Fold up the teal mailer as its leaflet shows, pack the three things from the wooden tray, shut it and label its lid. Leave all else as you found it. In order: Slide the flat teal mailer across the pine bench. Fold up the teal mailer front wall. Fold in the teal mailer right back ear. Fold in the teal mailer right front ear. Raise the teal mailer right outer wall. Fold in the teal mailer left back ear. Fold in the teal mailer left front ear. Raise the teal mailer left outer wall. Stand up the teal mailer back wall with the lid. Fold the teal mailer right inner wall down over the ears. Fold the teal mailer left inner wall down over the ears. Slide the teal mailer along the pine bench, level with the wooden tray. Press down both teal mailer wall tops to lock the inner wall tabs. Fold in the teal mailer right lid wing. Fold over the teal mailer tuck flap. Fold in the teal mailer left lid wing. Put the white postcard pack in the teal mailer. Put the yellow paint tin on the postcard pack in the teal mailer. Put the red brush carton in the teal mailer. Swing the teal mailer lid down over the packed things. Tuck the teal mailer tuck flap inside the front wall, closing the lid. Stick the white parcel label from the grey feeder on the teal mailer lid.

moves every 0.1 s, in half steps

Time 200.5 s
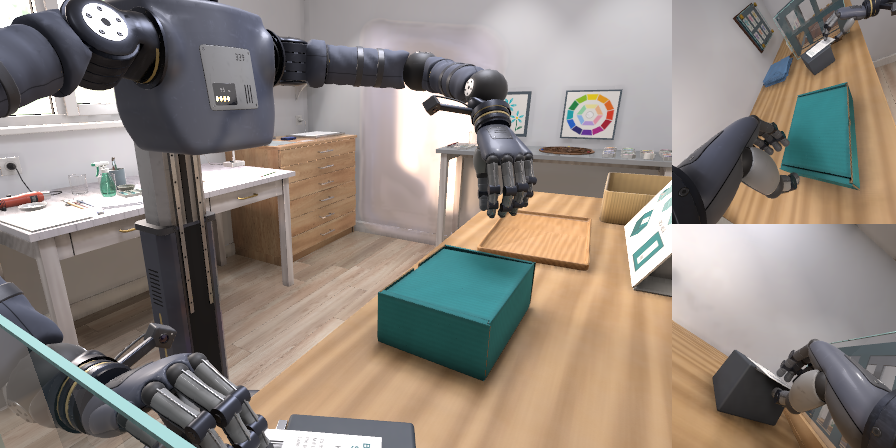C517 R479565312578550462545413478016t515532625i521563625m504562626r488563622l473565610e378506345 L561543416500600491502509600043t515482624i521425626m504425625r487424622l472422609e550484521

R500500500t500505500i500495500m500494500r500495500l500494500
Rt500505500i500495500m500494500r500494500l500494500
Rt500505500i500494500m500494500r500494500l500494500
Rt500505500i500494500m500499500r500494500l500494500
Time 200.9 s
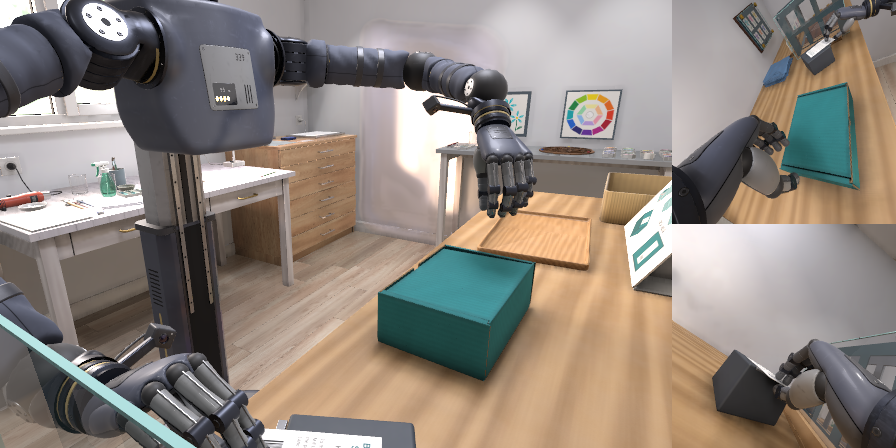C517 R479565312578550462545413478005t515537625i521557626m504556626r488556622l473557610e378506345 L561543416500600491502509600043t515482624i521425626m504425625r487424622l472422609e550484521

Rt500505500i500494500m500500499r500495500
Rt500504499i500497499m500497499r500494500l500495499
Rt501509496i500494497m500494498r500498499
Rt501514494i499492496m500494498r500496498
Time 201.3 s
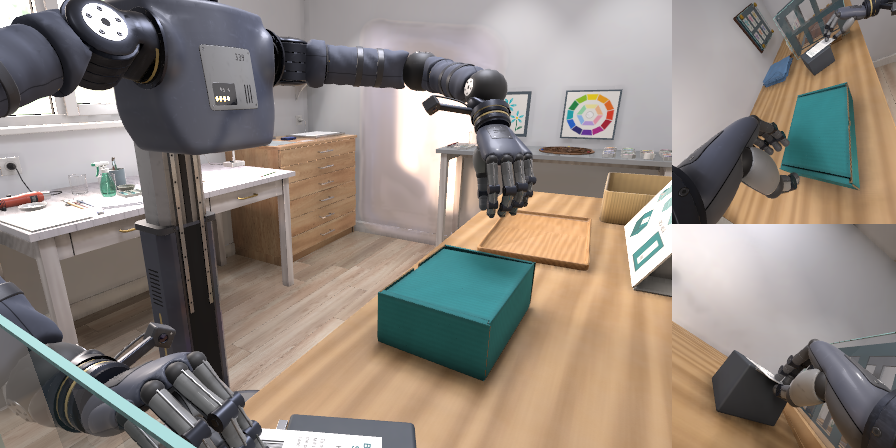C517 R479565312578550462545413478003t515537625i521555626m504555626r487552623l473551609e378505345 L561543416500600491502509600043t515482624i521425626m504425625r487424622l472422609e550484521

R497498500t502517494i499492497r501496498l500499500
R492490500t502515495r501497499
R484482501t502513496i500493497m501495498r501496498
R480470503t501511496i500492497
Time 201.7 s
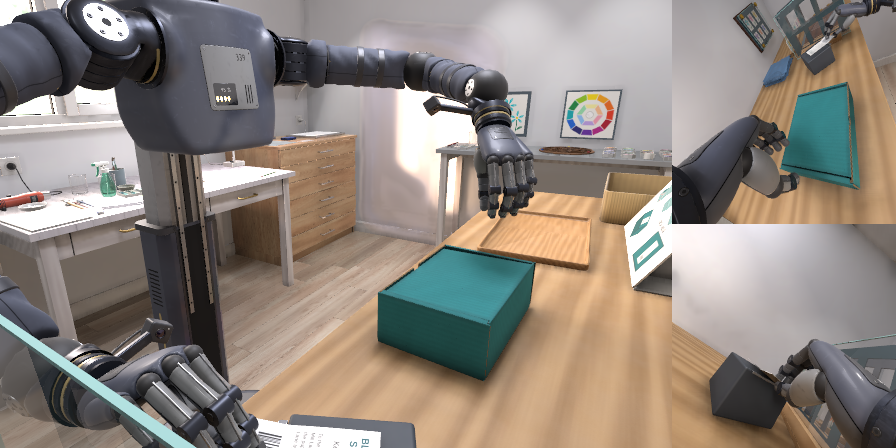C517 R478563312578550462545413478000t515542624i521554626m504553625r488551622l473550609e376503345 L561543416500600491502509600043t515482624i521425626m504425625r487424622l472422609e550484521

R480458503
R477446503
R476438507r500500501
R473432513
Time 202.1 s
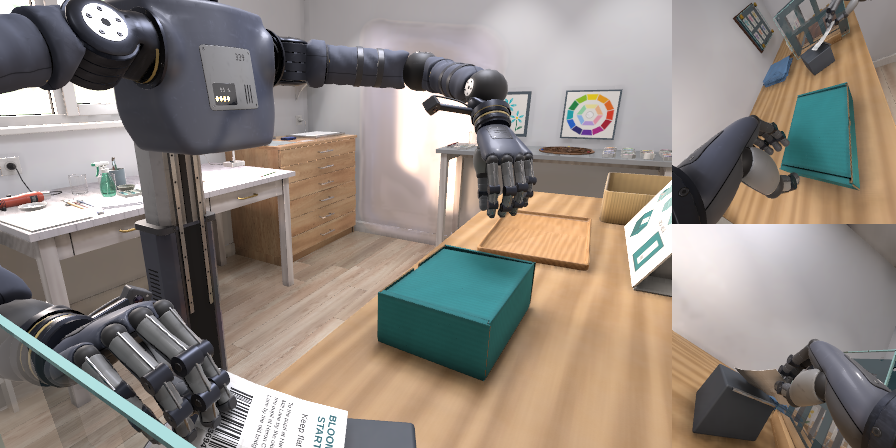C517 R473552313577550462545413478000t516542624i521553625m505553625r488549621l473550609e370494345 L561543415500600491502509600043t515482624i521425626m504425625r487424622l472422609e550484521

R469428520
R465426530r500499499
R470442527
R486472514
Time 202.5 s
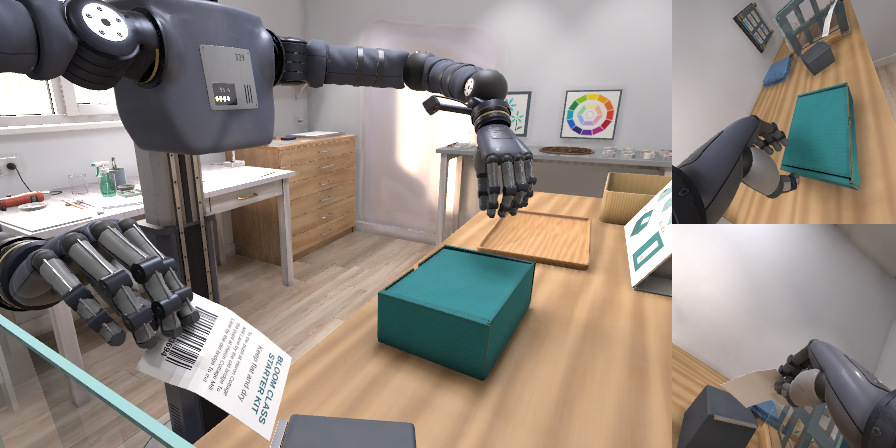C517 R466537318577550461545413478000t516542624i521553625m505553625r488548621l473550609e362480348 L561543416500600491502509600043t515482624i521425626m504425625r487424622l472422609e550484521

hold
R501502499
hold
hold
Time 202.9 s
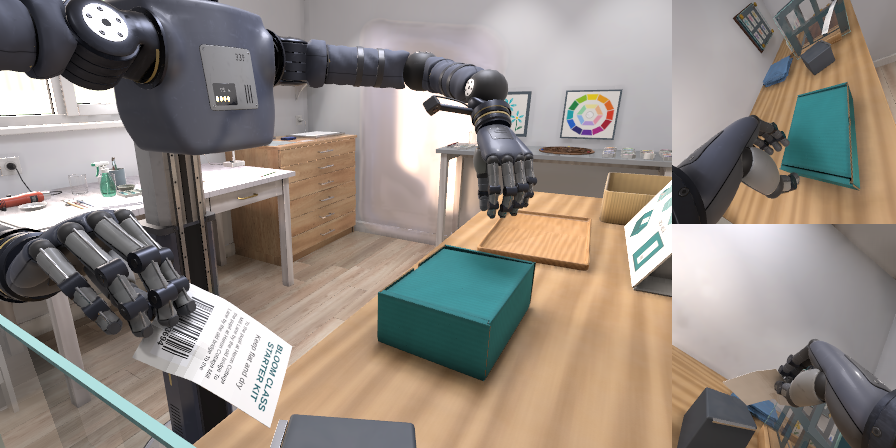C517 R466537318578550462545413478000t516542624i521553625m505553625r488548621l473550609e361479348 L561543415500600491502509600043t515482624i521425626m504425625r487424622l472422609e550484521

R531500534496506501500
R564502567493512504500
R578502581492514506500
R576504579492514506500
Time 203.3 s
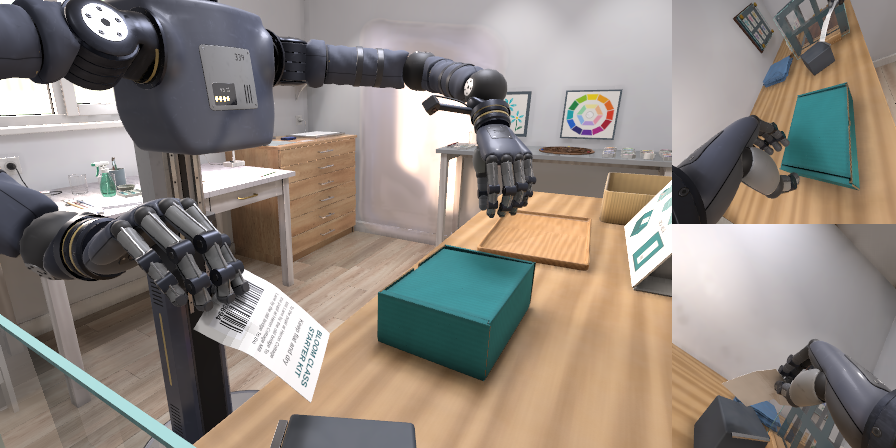C517 R477537329574550454545414478000t516542624i521553625m505553625r488548621l473550609e366488346 L561543416500600491502509600043t515482624i521425626m504425625r487424622l472422609e550484521

R575504578492514506500e564578485
R575502578492514506500e578582487
R575502578490512507500e586586496
R575504578490512507500e595590507
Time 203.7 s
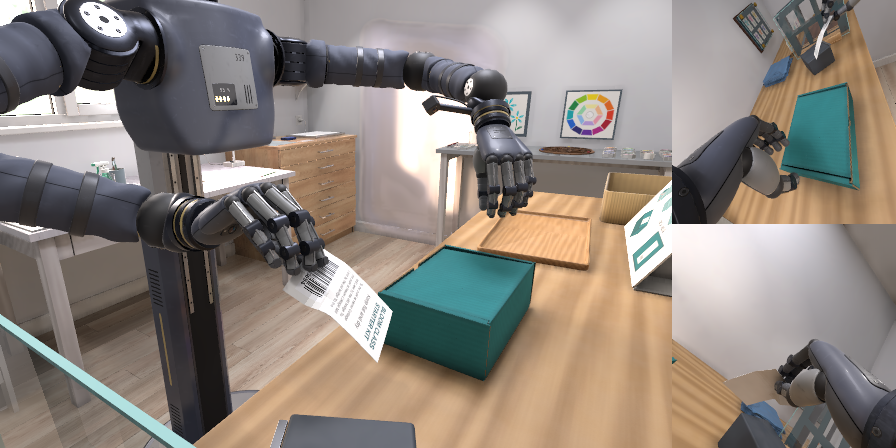C517 R493538346566550444547414479000t516542624i521553625m505553625r488548621l473550609e382506343 L561543415500600491502509600043t515482624i521425626m504425625r487424622l472422609e550484521

R576502579492514506500e605590517
R575502578492514506500e610586528
R575502578490514507500e613578540
R575502578492514506500e616570551
